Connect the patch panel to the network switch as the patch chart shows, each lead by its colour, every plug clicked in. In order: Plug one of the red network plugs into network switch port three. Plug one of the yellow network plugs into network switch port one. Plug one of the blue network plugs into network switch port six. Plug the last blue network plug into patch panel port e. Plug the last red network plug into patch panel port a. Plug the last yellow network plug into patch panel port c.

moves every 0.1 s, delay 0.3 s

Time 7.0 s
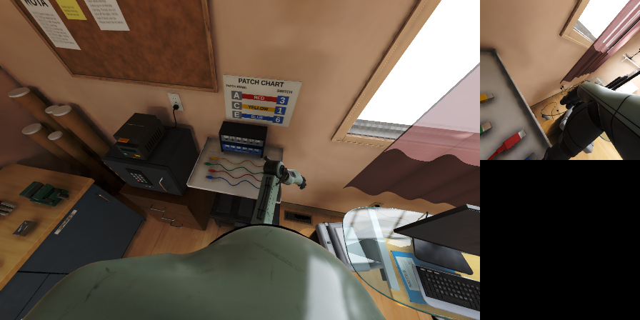C553 R569691355501600501597499523115t519487648i527625649m505626650r484626645e515660265 E524552

hold
Rm500498500
Ri497500500m500477498r500488501
Ri495500500m501448482r500451492
Ri493500499m502437455r502431465
Rm502456451r503443438
Rm502482467r504475447
Rm501496487
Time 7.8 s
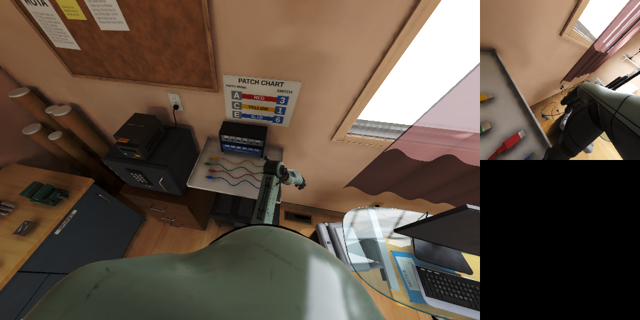C553 R569691355501600501597499523104t519487648i524625649m505596645r484604646e515660265 E524552

Rm500499493r500500492
Ri500501500m500500494
R499499500501499500500t500503501i500497500
R498497501502498501500t500507501i500493500
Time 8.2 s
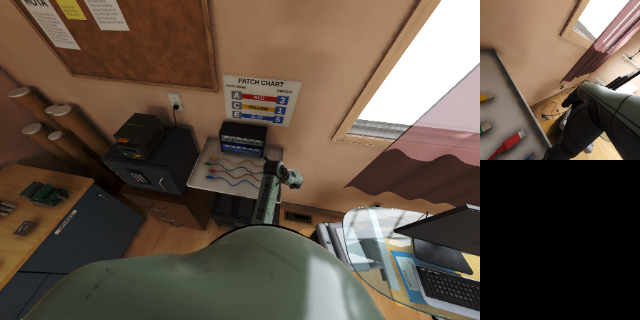C553 R569691355501600501597499523081t520487647i520621650m508553595r487548582e515660265 E524552

R496494501503496503500t500510501i500491500
R493492502505494504500t500510500i500491500
R491490503507492505500t500510500i500491500
R489487503509490506500t500510500i500490500
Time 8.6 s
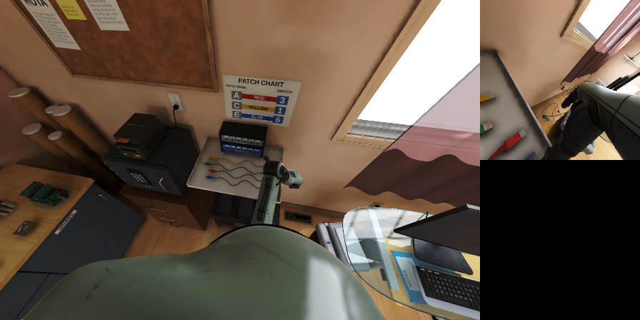C553 R568690355500600503597499524075t520490648i520616650m508553590r487548580e515660264 E524552

R488485504510489507500t500511500i500489500
R488486504510488508500t500511500i500489500
R488487504510488508500t500511500i500489500
R488487505510488507500t500510500i500490500
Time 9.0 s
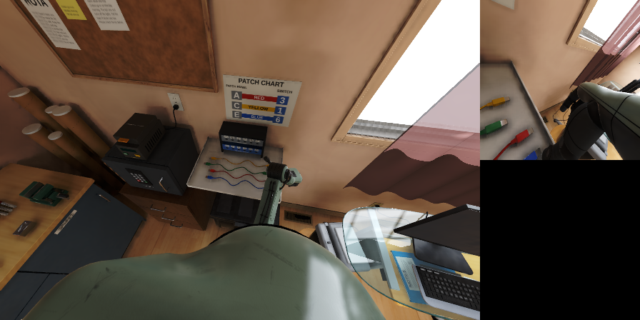C553 R564685357492599513593503536055t520504649i520604650m508553590r487548580e515661260 E524552

R487488505510488507500t500510500i500490500
R487489505510489508500t500510500i500495500
R487490506510489508500t500510500i500495500
R487492506510488507500t500502499i500495499
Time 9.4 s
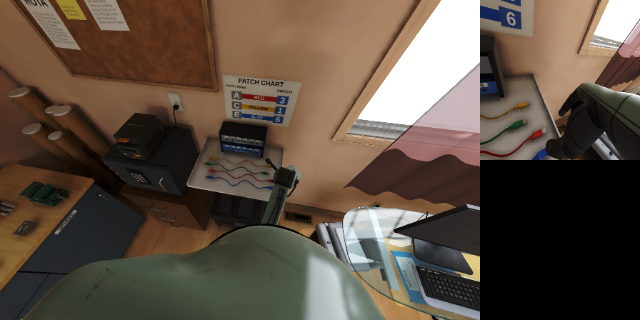C553 R558679360478594525584506553034t520518649i520590650m508553590r487548580e514662255 E524552

R486493506510488507500t501513497i502481496m500500497r500500497
R486495506510489508500t500501500i500498500m500500501r499500500
R487496506509490507500m500500501r500500501
R489496505508491506500t500508499i501495499m500500499r500500499
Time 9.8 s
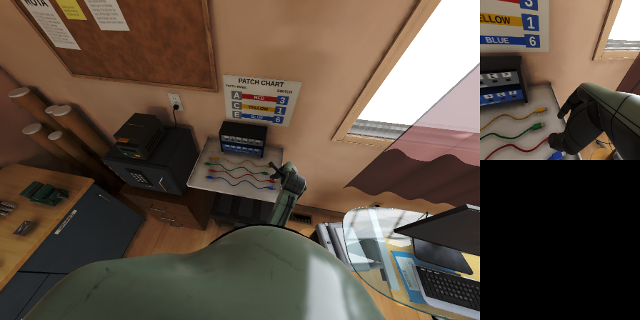C553 R551674363463587533572505569020t520529649i520582650m508552589r487548580e514662253 E524552

R492497504506494504500t500500501i500503501m500500501r500500501
R495498502504496503500i499504501m500500501r500500501
R497499501r500500501
hold
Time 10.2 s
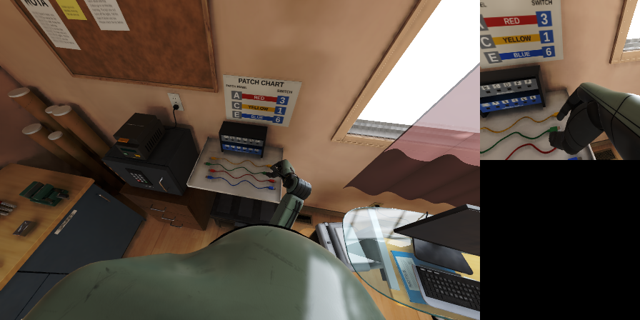C553 R544671366449577537560501580012t520533648i521576649m508553589r487548579e515662251 E524552

hold
hold
B500500503
B501500510
B502500520
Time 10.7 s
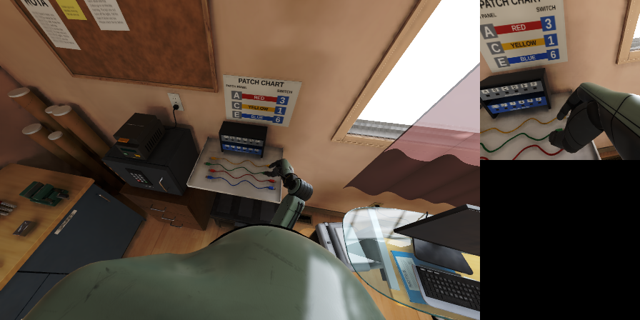C553 R543671366445575538557500582015t520532649i520580650m508553590r486548580e515662251 E524552

R499501501 B502500530
B502500539
R498500500 B503500546
B504500552
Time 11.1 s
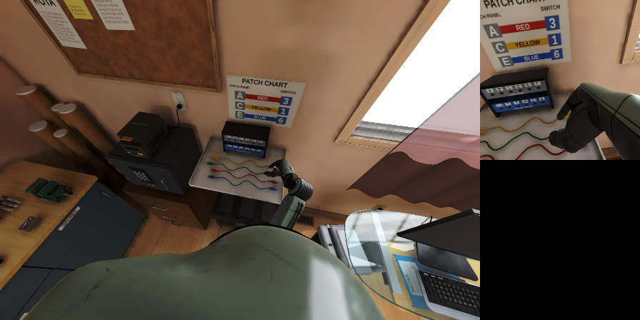C553 R543671366445574538557500582015t520532649i520580650m508553590r486548580e515662252 E524552

R500500500500499500500 B505500557
R500500501 B505500560
B504500562
B504500562
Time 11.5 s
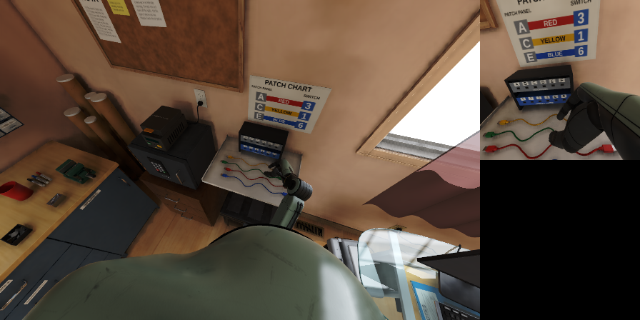C553 R542671366445574538557500582015t520532649i520580650m508553590r486548580e515662251 E524552

B505500561
B505500558
B504500552
B503500545
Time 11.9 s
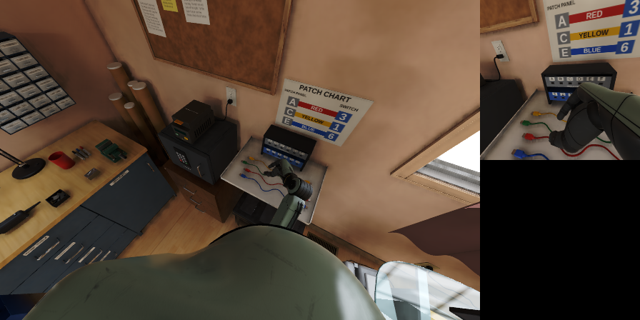C553 R542671366445574538556500583015t520532649i520580650m508553590r486548580e515662251 E524552

B503500538
B502500530
R501500499 B501500521
B501500511
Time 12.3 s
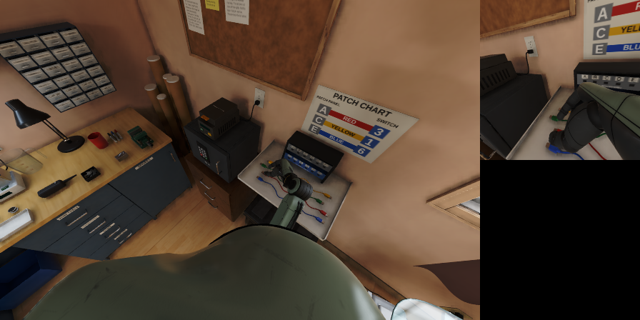C553 R542671366445575538556500583015t520532649i520580650m508553590r486548580e515662251 E524552

hold
hold
R501499500
hold
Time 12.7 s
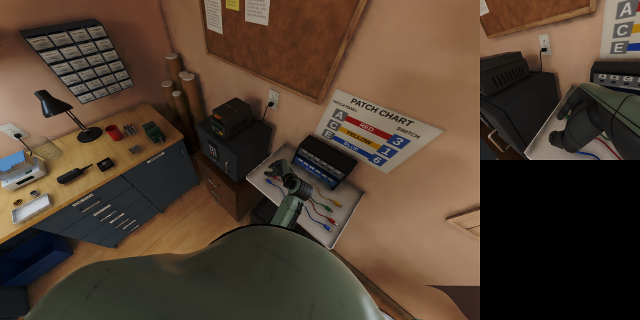C553 R543671366445575538557500582015t520532649i520580650m508553590r486548580e515662251 E524552

R500500500
hold
hold
hold
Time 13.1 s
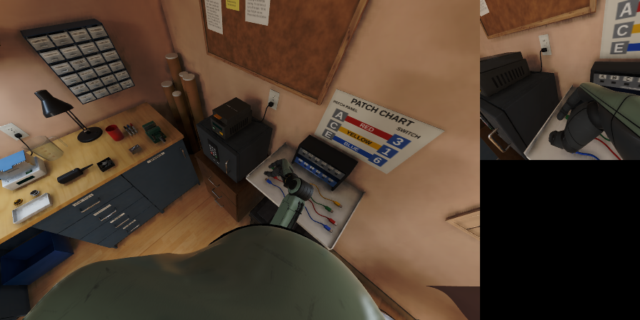C553 R543671366445574538556500583015t520532649i520580650m508553590r486548580e515662252 E524552

E492500
E468501
E436502
E406503
E389504
E390504
